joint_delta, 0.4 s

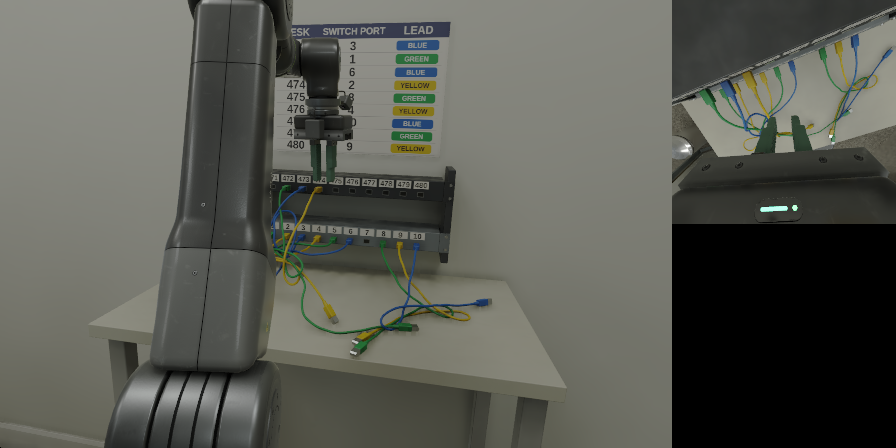R joints -30 30 54 -2 92 26, 575 214 1054, 7 1 -100, 7 -100 0, 20. Torso joints 313. Base. Camera -145 -244 1144, 84 50 -22, 51 -86 3

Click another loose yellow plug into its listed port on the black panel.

R524445621503458746500 B500500500
